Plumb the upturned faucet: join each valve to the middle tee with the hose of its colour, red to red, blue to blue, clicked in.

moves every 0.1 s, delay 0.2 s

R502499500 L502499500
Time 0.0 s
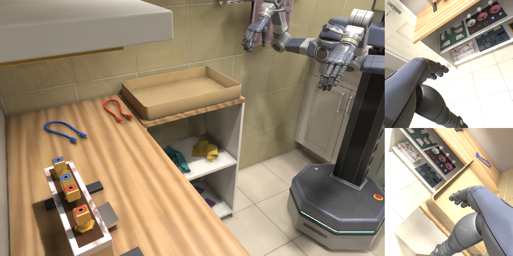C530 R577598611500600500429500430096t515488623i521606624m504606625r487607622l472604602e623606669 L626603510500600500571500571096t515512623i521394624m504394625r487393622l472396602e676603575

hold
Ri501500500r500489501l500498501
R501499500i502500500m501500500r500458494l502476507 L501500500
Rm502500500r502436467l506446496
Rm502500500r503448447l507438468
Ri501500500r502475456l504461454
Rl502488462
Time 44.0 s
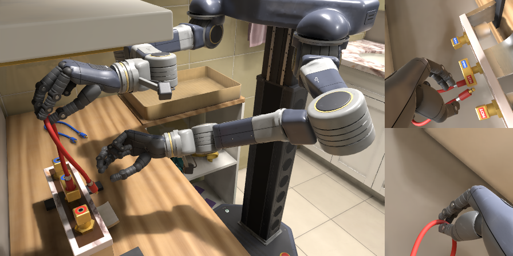C530 R436561365432558455452418468004t517535626i526554627m508555627r490543556l478542551e453563470 L453606381436521426577515437028t515475624i524431625m506431625r490460566l479461559e564563364

L500500501500500500500
L500499501
hold
hold
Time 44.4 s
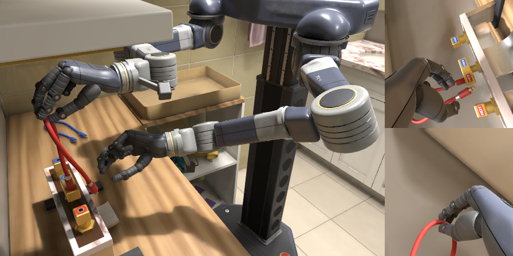C530 R436561365432558455452418468004t517535626i526554627m508555627r490543556l478542551e453563470 L454606381436522426577515438028t515475624i524431625m506431625r490460566l479461559e565562363

hold
hold
L500500501501500500500
L497500499503500501500
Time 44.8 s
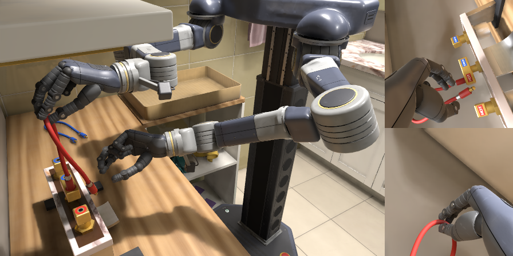C530 R436560365432558455452418468004t517535626i526554627m508555627r490543556l478542551e453563470 L454606381436522426577515438028t515475624i524431625m506431625r490460566l479461559e565562363

L493500496506501501500e500502500
L488502491507501501500e500505500
L484503488507501502500e498511501
L485505488e497511501
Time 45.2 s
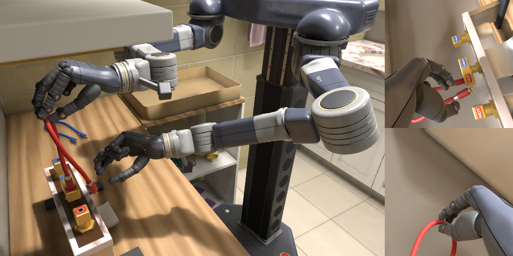C530 R436561365432558455452418468004t517535626i526554627m508555627r490543556l478542551e453563470 L452606379435526428576519438028t515475624i524431625m506431625r490460566l479461559e565562363

L489505490502500500500
L495502494
L499500499
hold
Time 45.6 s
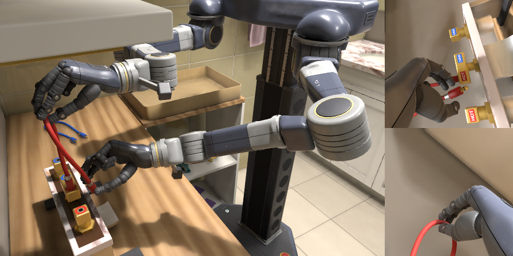C530 R436561365432558455452418468004t517535626i526554627m508555627r490543556l478542551e453563470 L446609374435530430576524440028t515475624i524431625m506431625r490460566l479461559e564566364

hold
L501498501t500498500i500503500m500504500
Lt500497500i500504500
Li500504500m500505500
Lt500497500i500504500m500505500
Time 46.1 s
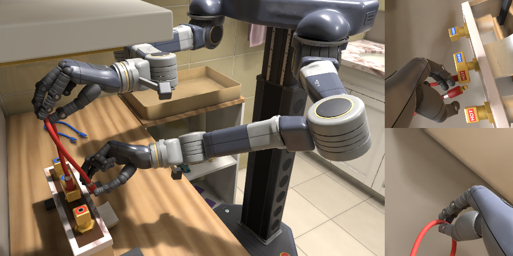C530 R436560365432558455452418468004t517535626i526554627m508555627r490543556l478542551e453563470 L446609374435530430576524439027t515475624i524432625m506432625r490460566l479461559e564566364

L500499502t500497500i500504500m500505500
Li500504500m500505500
Lt500497500i500504500m500505500
Lt500497500i500504500m500505500
